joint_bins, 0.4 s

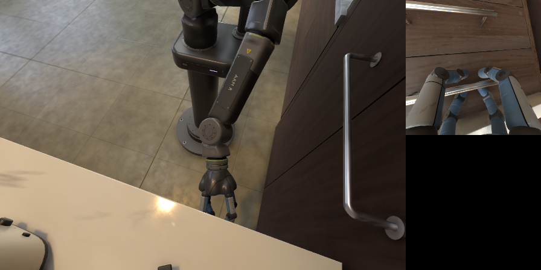R joints 119 -63 132 98 -17 -31 22, 684 285 800, 83 31 -47, 16 67 72, 30, tips 0 -23 146, 23 0 147, 0 23 146, -27 3 148. Camera 712 266 1360, -43 -18 -89, -33 95 -3

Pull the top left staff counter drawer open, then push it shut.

133 126 130 120 125 131 130 51 128 128 128 128 128 128 128 128 128 131 125 126
